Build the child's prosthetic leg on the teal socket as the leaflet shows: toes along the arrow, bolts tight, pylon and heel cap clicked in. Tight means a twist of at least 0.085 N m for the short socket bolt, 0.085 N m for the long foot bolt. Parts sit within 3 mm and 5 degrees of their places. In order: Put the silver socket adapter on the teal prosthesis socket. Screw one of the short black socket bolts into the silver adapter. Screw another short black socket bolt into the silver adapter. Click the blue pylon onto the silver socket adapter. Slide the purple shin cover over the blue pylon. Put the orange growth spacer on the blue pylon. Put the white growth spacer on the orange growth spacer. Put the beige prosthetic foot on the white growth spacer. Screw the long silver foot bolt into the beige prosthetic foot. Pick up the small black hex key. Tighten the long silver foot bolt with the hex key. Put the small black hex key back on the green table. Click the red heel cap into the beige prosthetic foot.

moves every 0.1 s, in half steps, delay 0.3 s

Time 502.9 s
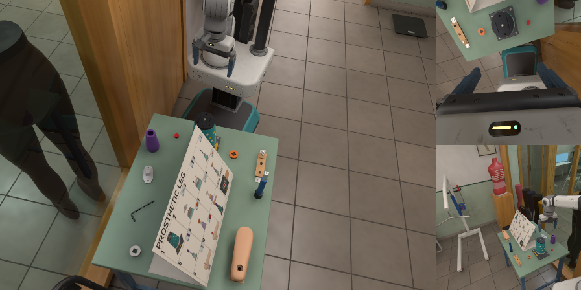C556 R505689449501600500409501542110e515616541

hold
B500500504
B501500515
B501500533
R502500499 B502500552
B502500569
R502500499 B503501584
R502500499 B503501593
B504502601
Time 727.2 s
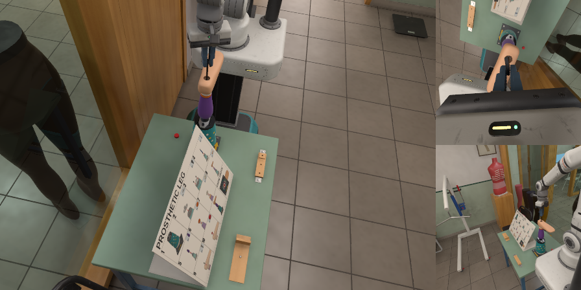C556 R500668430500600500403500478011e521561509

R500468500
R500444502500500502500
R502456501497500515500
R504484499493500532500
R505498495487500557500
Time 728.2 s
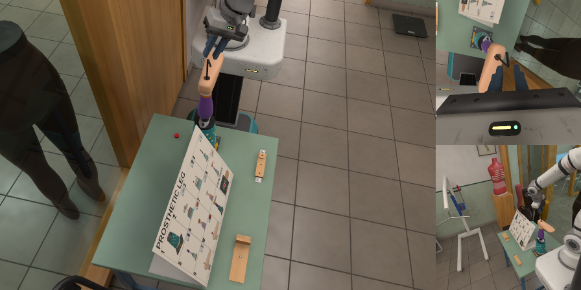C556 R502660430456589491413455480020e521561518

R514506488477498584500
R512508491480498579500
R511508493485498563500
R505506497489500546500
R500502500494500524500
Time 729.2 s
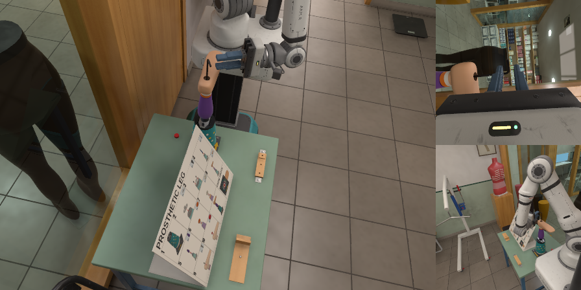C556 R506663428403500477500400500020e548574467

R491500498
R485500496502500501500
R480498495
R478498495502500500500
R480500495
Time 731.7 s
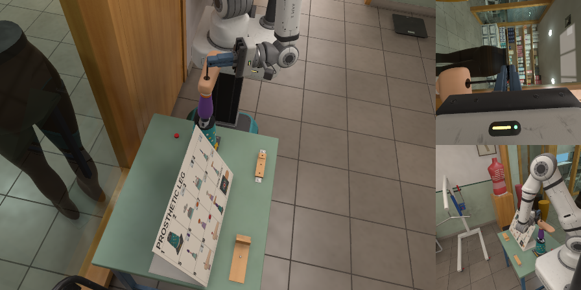C556 R500660426403500478500400498004e543573468

R431496428511500477500
R425518421514498472500
R425536420515496470500
R429550419515496468500
R432562422515496468500
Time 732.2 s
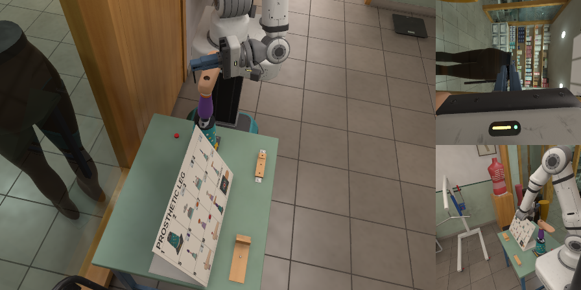C556 R487655412404515479486401492004e532568474

R434572425515496468500
R439580428515496468500
R442584432515496468500
R445590435515496468500
R448594439512494466500
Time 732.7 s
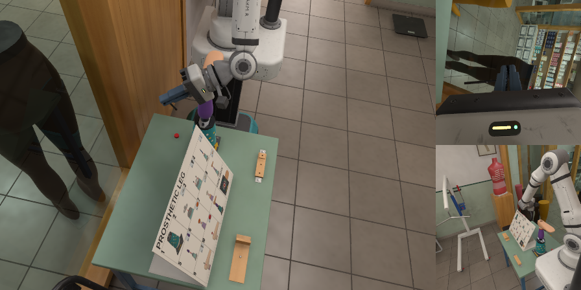C556 R468670391413545480459411478004e522571465

R453598443512494466500
R456602447512494466500
R461606448512494466500
R463608451512494466500
R467610457512494466500
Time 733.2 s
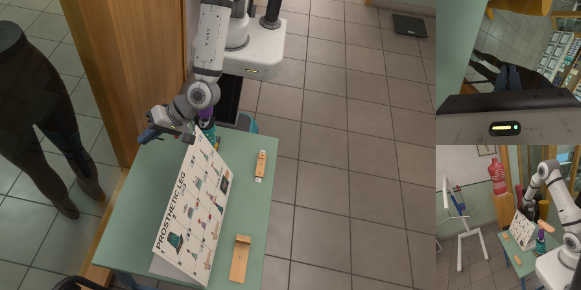C556 R454695375431570485437430466004e510583448

R470610460510492467500
R475612463510492467500
R477614466510492467500
R480616470508492467500
R484616475508492467500
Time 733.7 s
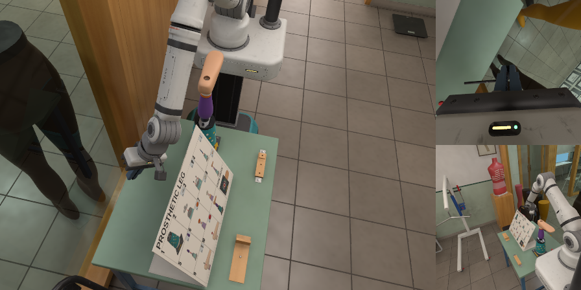C556 R445723363456589490422456456004e495602432

R489616480508492467500
R494616485509492469500
R497612488506494474500
R498604492505496478500
R499582496503496485500
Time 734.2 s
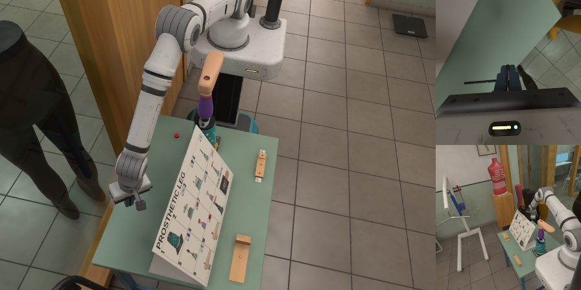C556 R440754356485599497416486448004e481631422

R500560498500498492500
R500532500
R500514500500500500500
R500504500
hold
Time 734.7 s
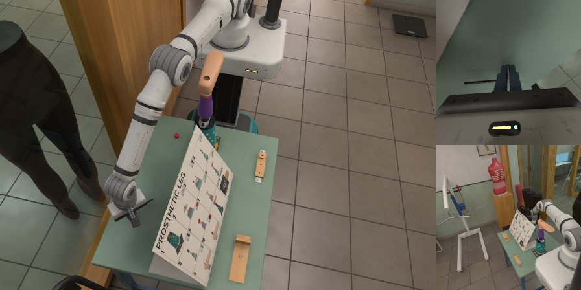C556 R440777354500600500417500445004e475659420

R500498500
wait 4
R500500500
R500502500
R500506500
R500506500
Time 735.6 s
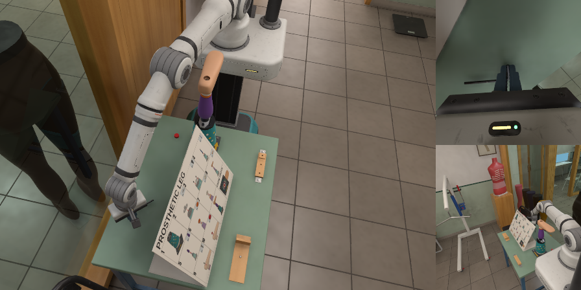C556 R440778354500600500417500445004e475662420

R500506502
R502506501
R502506501
R500500500
hold
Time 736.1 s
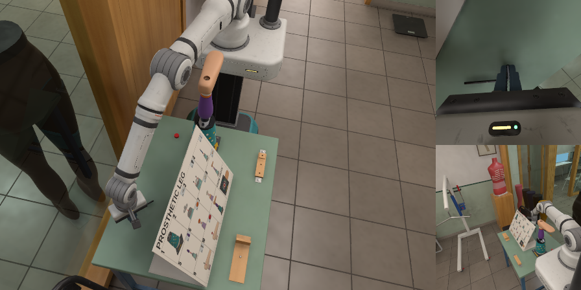C556 R440779354500600500417500445004e475663420

hold
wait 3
R500500500500500500510
hold
hold
hold
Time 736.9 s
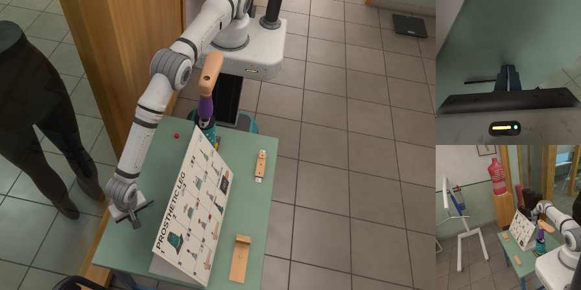C556 R440779354500600500417500445004e475663420

hold
hold
R501492504
R502484508500498500520
R504468526500496500500
R508456550500492500500
